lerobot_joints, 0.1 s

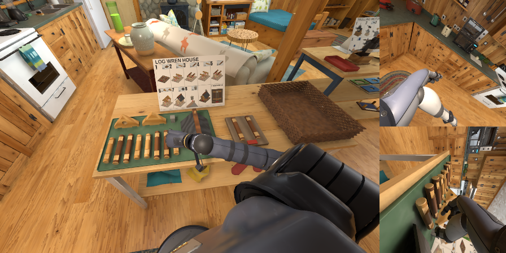R joints 0 47 -27 127 5 -47 -25, 508 -251 66, 69 -37 -62, 47 88 0, 19, tips 15 23 124, 15 70 125, 6 44 74, -10 40 66, -21 39 60. L joints -37 100 77 129 63 -104 160, 485 384 507, 89 -7 -45, 6 -96 28, 96, tips 15 12 123, 21 -106 124, 4 -106 125, -13 -107 122, -28 -104 102. Torso joints 710. Base. Head -36 48. Camera 133 -76 622, 53 -37 -76, -58 -81 -1
{"right_j1.pos": -0.4, "right_j2.pos": 46.5, "right_j3.pos": -27.1, "right_j4.pos": 126.5, "right_j5.pos": 5.2, "right_j6.pos": -46.5, "right_j7.pos": -24.8, "right_grip.pos": 20, "right_thumb_x.pos": 14.7, "right_thumb_y.pos": 22.9, "right_thumb_z.pos": 124.0, "right_index_x.pos": 15.1, "right_index_y.pos": 70.0, "right_index_z.pos": 125.4, "right_middle_x.pos": 6.2, "right_middle_y.pos": 43.5, "right_middle_z.pos": 74.1, "right_ring_x.pos": -9.8, "right_ring_y.pos": 40.2, "right_ring_z.pos": 66.3, "right_little_x.pos": -20.9, "right_little_y.pos": 39.4, "right_little_z.pos": 59.6, "left_j1.pos": -37.0, "left_j2.pos": 100.5, "left_j3.pos": 77.1, "left_j4.pos": 129.4, "left_j5.pos": 62.7, "left_j6.pos": -104.3, "left_j7.pos": 159.7, "left_grip.pos": 100, "left_thumb_x.pos": 15.0, "left_thumb_y.pos": 12.0, "left_thumb_z.pos": 123.1, "left_index_x.pos": 21.1, "left_index_y.pos": -105.7, "left_index_z.pos": 124.2, "left_middle_x.pos": 4.0, "left_middle_y.pos": -106.2, "left_middle_z.pos": 125.3, "left_ring_x.pos": -12.5, "left_ring_y.pos": -106.9, "left_ring_z.pos": 121.5, "left_little_x.pos": -28.1, "left_little_y.pos": -104.4, "left_little_z.pos": 102.2, "t1.pos": 709.9, "forward.pos": 0.0, "left.pos": 0.0, "turn_left.pos": 0.0, "pan.pos": -35.7, "tilt.pos": 48.1}

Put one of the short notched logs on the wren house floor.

{"right_j1.pos": -0.5, "right_j2.pos": 46.3, "right_j3.pos": -27.2, "right_j4.pos": 126.7, "right_j5.pos": 4.9, "right_j6.pos": -46.7, "right_j7.pos": -24.8, "right_grip.pos": 20, "right_thumb_x.pos": 14.4, "right_thumb_y.pos": 23.0, "right_thumb_z.pos": 124.2, "right_index_x.pos": 14.8, "right_index_y.pos": 70.3, "right_index_z.pos": 125.4, "right_middle_x.pos": 6.1, "right_middle_y.pos": 43.5, "right_middle_z.pos": 74.0, "right_ring_x.pos": -9.8, "right_ring_y.pos": 40.2, "right_ring_z.pos": 66.3, "right_little_x.pos": -20.6, "right_little_y.pos": 39.5, "right_little_z.pos": 59.6, "left_j1.pos": -37.0, "left_j2.pos": 100.4, "left_j3.pos": 77.1, "left_j4.pos": 129.4, "left_j5.pos": 62.7, "left_j6.pos": -104.3, "left_j7.pos": 159.7, "left_grip.pos": 100, "left_thumb_x.pos": 15.0, "left_thumb_y.pos": 12.0, "left_thumb_z.pos": 123.1, "left_index_x.pos": 21.1, "left_index_y.pos": -105.7, "left_index_z.pos": 124.2, "left_middle_x.pos": 4.0, "left_middle_y.pos": -106.2, "left_middle_z.pos": 125.3, "left_ring_x.pos": -12.5, "left_ring_y.pos": -106.9, "left_ring_z.pos": 121.5, "left_little_x.pos": -28.1, "left_little_y.pos": -104.4, "left_little_z.pos": 102.2, "t1.pos": 709.9, "forward.pos": 0.2, "left.pos": 0.0, "turn_left.pos": 0.0, "pan.pos": -35.7, "tilt.pos": 48.1}
